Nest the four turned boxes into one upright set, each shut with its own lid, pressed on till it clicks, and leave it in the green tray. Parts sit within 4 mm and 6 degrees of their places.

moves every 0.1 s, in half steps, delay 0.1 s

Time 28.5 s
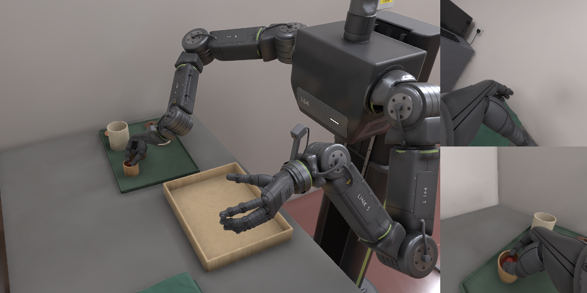C535 R431680482458581459428498570007t514525604i513553605m506536559r492534552l482533547e483615550 L503619376403519512512495599081t513510603i518411604m503411605r489410602l476412586e599665385

Rt499497500i499503501
Rt499496500
hold
Ri499504500
Rt499499500i500501500m499500503r500499503l500499503
Rt499501500i500497500
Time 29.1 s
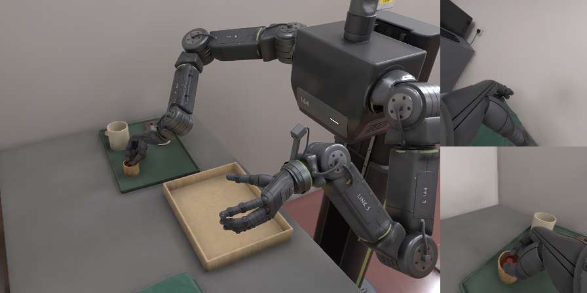C535 R432680482458581459428498570007t513525604i513553605m506536560r492534553l482533548e483615550 L503619376403519512512495599081t513510603i518411604m503411605r489410602l476412586e599665385

Rt500506499i501492498m500500501r499500500l501500500
Rt501509498i502490497m500500497r500500497
Rt501508498i502492497m500500497l501500498
Rt499497501i499506502m500500502r500500502l500500501
Rt499497501i499504501
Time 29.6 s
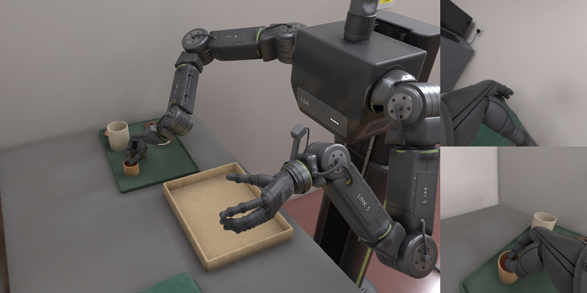C535 R432680482458581459428498570000t513531603i514547604m505536561r492534554l482533549e483615550 L503619376403519512512495599081t513510603i518411604m503411605r489410602l476412586e599665385

R502498501t500502500i500498500m500501500r500501500l500501500
R502498501t499496502i499503501m500500501r500500501l500500501
R502494501t499495502m500500501
R502490501t499494502i499505501
R502486501t499495501
